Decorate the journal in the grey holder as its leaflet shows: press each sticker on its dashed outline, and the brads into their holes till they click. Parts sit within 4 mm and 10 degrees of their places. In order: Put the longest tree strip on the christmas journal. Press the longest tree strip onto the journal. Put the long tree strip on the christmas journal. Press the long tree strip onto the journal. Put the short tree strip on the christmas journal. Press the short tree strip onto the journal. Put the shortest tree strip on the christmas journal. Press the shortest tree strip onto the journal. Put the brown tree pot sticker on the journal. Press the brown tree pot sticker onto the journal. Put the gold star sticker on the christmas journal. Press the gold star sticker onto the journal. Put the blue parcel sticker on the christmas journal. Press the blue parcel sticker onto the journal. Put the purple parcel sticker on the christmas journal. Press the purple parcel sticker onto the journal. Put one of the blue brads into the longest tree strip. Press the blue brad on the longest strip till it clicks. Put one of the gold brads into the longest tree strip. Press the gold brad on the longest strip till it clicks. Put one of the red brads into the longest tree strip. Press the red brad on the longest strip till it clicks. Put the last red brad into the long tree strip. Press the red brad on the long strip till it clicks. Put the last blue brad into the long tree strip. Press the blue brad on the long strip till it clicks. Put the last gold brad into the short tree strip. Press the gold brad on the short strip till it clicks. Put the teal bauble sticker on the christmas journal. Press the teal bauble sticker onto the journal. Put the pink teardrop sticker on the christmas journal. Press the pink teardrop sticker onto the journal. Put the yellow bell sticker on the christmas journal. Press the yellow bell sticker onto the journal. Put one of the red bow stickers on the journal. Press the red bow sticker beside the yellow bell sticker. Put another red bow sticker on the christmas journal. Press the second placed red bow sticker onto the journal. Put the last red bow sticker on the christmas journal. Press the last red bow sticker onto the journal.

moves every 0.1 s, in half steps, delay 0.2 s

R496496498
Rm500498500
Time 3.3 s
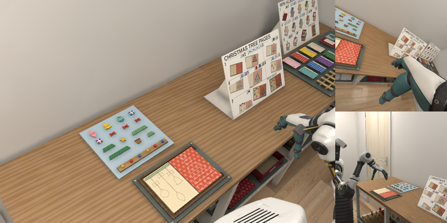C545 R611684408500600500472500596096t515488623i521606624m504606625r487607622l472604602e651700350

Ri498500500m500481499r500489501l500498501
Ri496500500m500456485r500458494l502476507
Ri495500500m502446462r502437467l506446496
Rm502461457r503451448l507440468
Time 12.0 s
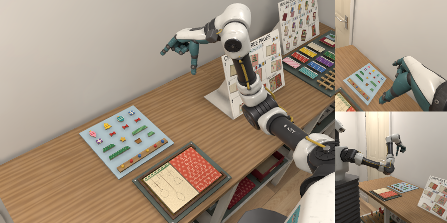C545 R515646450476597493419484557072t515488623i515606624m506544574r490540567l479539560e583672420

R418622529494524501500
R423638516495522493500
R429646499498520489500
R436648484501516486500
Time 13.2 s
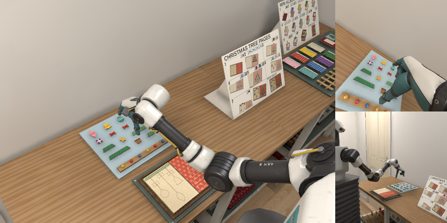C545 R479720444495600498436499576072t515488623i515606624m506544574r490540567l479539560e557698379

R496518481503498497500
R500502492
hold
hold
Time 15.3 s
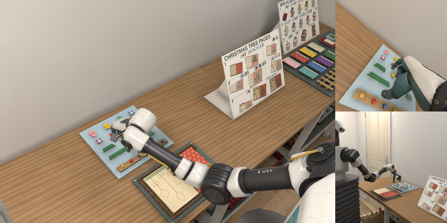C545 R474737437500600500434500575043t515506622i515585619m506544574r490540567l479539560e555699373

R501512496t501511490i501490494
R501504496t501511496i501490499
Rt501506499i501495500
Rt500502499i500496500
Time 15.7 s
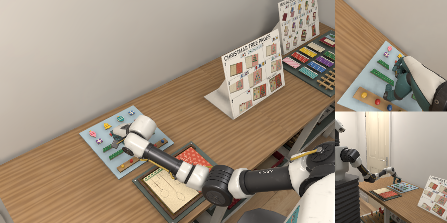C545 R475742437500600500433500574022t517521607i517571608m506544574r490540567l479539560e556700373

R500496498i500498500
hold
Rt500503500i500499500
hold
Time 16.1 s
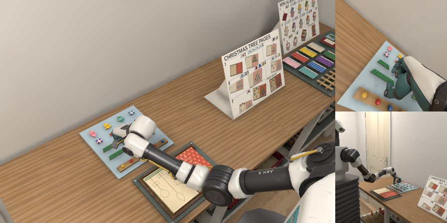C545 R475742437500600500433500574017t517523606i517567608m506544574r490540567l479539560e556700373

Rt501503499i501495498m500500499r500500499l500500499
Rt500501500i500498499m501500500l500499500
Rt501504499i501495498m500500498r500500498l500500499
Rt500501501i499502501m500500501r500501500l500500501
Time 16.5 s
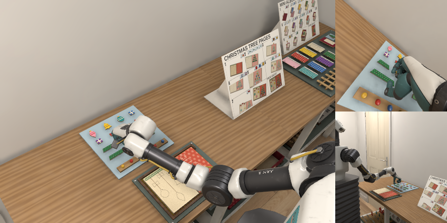C545 R475742437500600500433500575012t517527606i518564607m506544574r490540566l479539559e556700373

Rr500500501
Rr500500501
Ri500501500
hold
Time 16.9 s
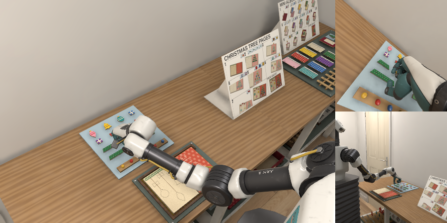C545 R475742437500600500433500575012t517528607i517566607m506544574r490540566l479539560e556700373

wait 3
R493508492
R488520487
R489526485
R494524490500500500500
R499520496
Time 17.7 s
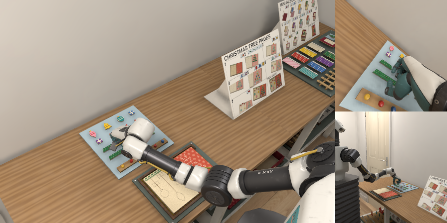C545 R473746436500600500433500575012t517528607i517566607m506544574r490540566l479539560e555699372

R500514498
R500506498
hold
hold
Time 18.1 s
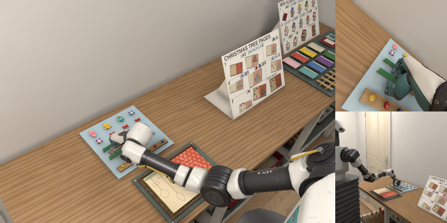C545 R472749436500600500433500575012t517528607i518566607m506544574r490540566l479539560e554699372

Rt500505500i500496501
hold
Ri501495500
R503500497t501499500i501494500
Rt501497500i501495500
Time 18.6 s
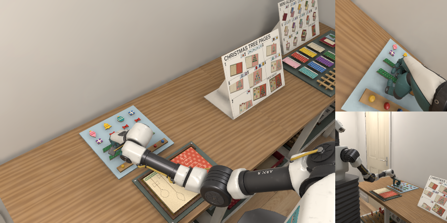C545 R472749436500600500433500575008t517531607i518564608m506544574r490540566l479539560e554699372

Rt500497500i500495500
Rt500501499i500498499m500500499l500500499
Rt500505498i500497497m500500498r500500498l500500498
Rt500507497i501495496m500500497r500500497l501500497
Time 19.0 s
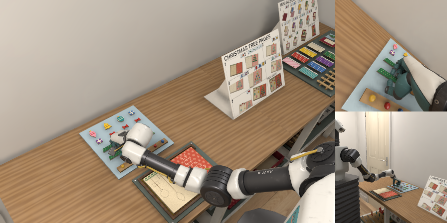C545 R472750436500600500433500575007t518529607i518559609m506544574r490540566l479539560e555699372

Rm500500497r500500497
Rt500505498i501493497m500500497r500500497l501501497
Rm500500497r500500497
Rm500500497r500500497l500500498
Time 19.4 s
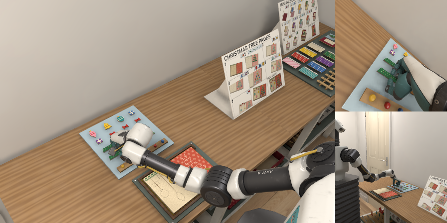C545 R472750435500600500433500575004t518532606i518559608m506544571r490540563l479539557e555699372

Rm500500497r500500497l500500498
hold
Rm500500497r500501497l500501498
R500492498
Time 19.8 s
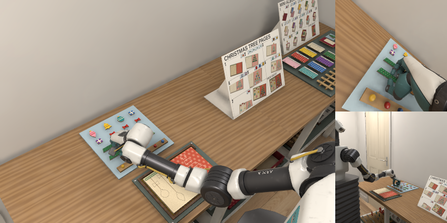C545 R472750435500600500433500575004t518533606i518559608m507544567r490540559l479540554e555699372

R500482498
R500464498m500501498r500501499l500501499
R503444497
R520432492
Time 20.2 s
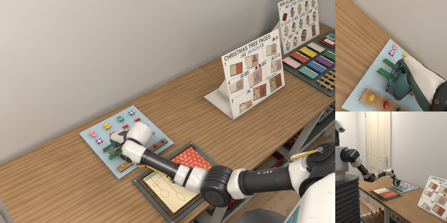C545 R472747436500600500433500575004t518533606i518559608m507544564r490541557l478541552e555699372

R553432483t500505497r499501499l500500499
R585450476
R603472469
R612490465
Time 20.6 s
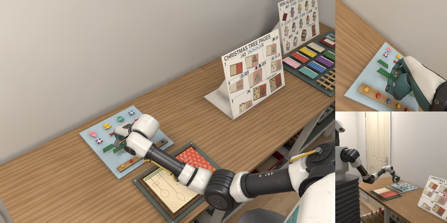C545 R481735433500600500433499575004t518533606i518559608m507545563r490542556l478542551e561705369

R616498464
R616498464
R614498464
R616498466
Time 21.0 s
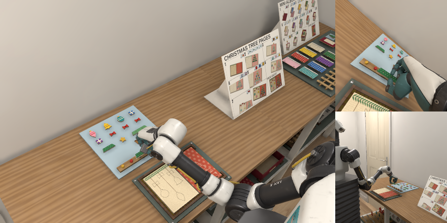C545 R504734426499600501433499575004t518533606i518559608m507545563r490542556l478542551e581715365

R616498466
R614498466
R616498464
R614500466
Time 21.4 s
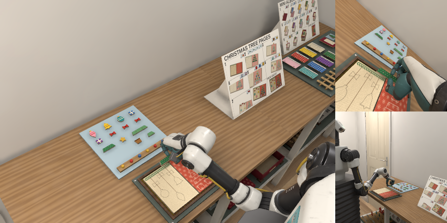C545 R527734420500600501433499575004t518533606i518559608m507545563r490542556l478542551e605719363

R614502466
R595516470
R564536477
R532544486
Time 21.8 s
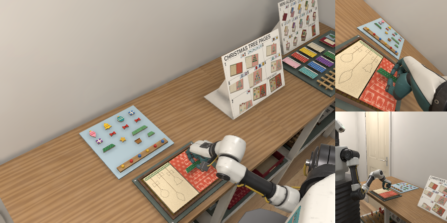C545 R549735413500600501433499575004t518533606i518559608m507545563r490542556l478542551e636712366

R511538494
R498522498
R498510500
R498502500
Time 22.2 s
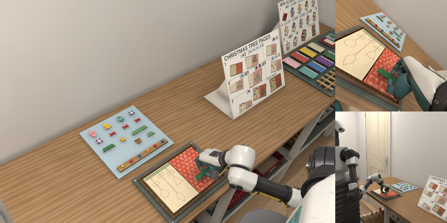C545 R554742412500600500433500574004t518533606i518559608m507545563r490542556l478542551e643709363

hold
hold
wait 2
R496500499
R494500499
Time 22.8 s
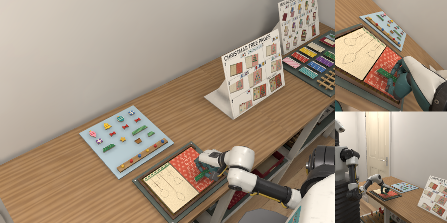C545 R554743412500600500433500575004t518533606i518559608m507545563r490542556l478542551e643710363

hold
hold
R498498500
hold
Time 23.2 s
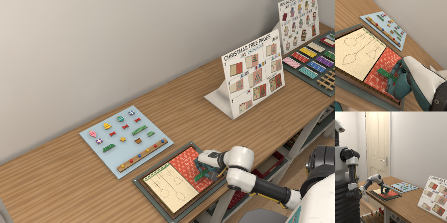C545 R553744412500600500433500575004t518533606i518559608m507545563r490542556l478542551e642710362

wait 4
R498506498
R498514498
R498516498
R498512498t500504498i501494497r500501500
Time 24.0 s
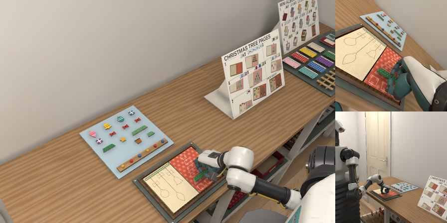C545 R553745412500600500433500575004t518533606i518559608m507545563r490542556l478542551e642710361

Rt500501499i500498499r500501500
R498502500t500499500i500501500r500499500
Rt500496502i500503500r500499500
Rt500495501i500504500
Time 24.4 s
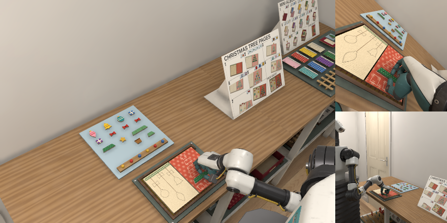C545 R553747412500600500433500574005t518533606i518560608m507545563r490543556l478542551e642710360

hold
Rt500499499i499502500
Rt500501499
R498496498
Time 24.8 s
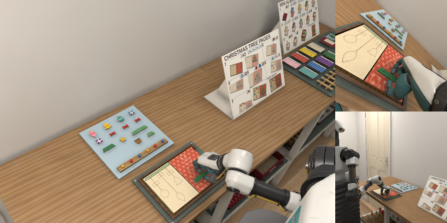C545 R553747412500600500433500575011t518528607i518564608m507545563r490542556l478542551e642710360

R498488500
R495480503i500501500m500499503r500499502l500499501
R487482513m500500506r500497503l501498505
R479490520m500500506r500499506l501499504
R484504517m500500506l501498504
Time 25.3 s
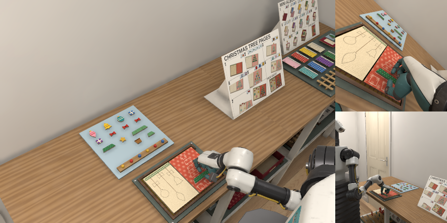C545 R553745413500600500433500574010t518529606i518565608m507544566r490540558l478540552e641710363

R492512507m500499505r500500503l500499504
R496510499r500500502l500500504
Rm500500502r500500502
Rt500500501r500500502
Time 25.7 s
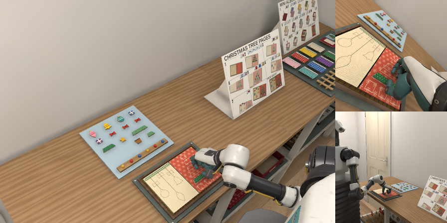C545 R551746416500600500433500574010t518529606i518565608m507543573r490540563l478539557e640711365

Rr500500502
hold
R498498500
R498488500
R498470502t501497501i500502499
R493446503t500498500
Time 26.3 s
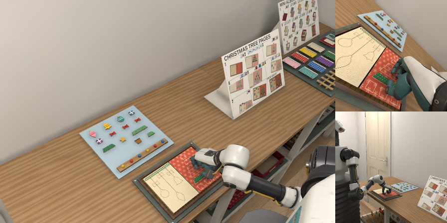C545 R551746415500600500433500574010t517529606i518565608m507544574r490540566l478539559e639711365

R473440519i500501500
R443454547
R419472570
R407486580
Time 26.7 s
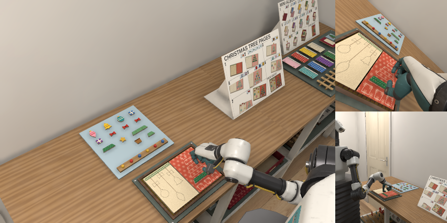C545 R549738417500600500433500575013t518527606i518567607m507544574r490540566l478539559e638710371

R407494580
R407498578
R409496578
R409496578
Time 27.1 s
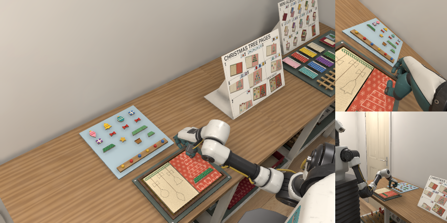C545 R532735432500600499433501574013t517528606i518566608m507544574r490540566l478539559e616713380

R409496580
R409498580
R409498578
R414500575
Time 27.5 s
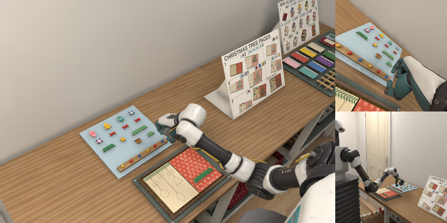C545 R514734448500600499433501574013t517528606i518566608m507544574r490540566l478539559e592710386

R424506567
R442524549
R465538529
R485538511
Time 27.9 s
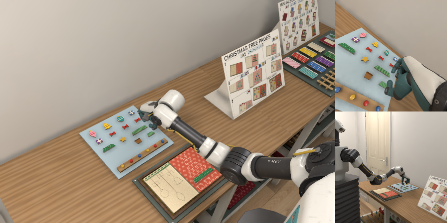C545 R497735464501600499433501574013t517528606i518566608m507544574r490540566l478539559e571699392

R498524502
R501512496
hold
hold
